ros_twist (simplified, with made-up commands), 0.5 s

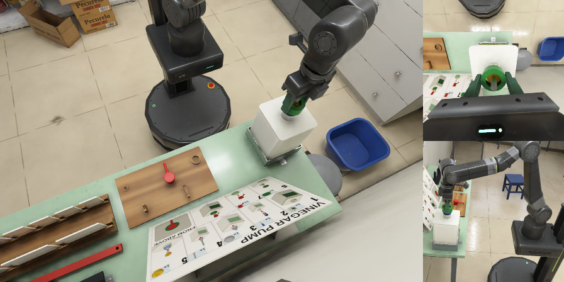R 595 107 1011, 1 0 -100, -8 100 0, 53. Camera 829 -269 1546, -38 21 -90, 42 91 4

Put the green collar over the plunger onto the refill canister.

twist: {linear: {x: 0.000, y: 0.000, z: -0.014}, angular: {x: 0.00, y: 0.00, z: 0.00}}
gripper: {position: 0.043}
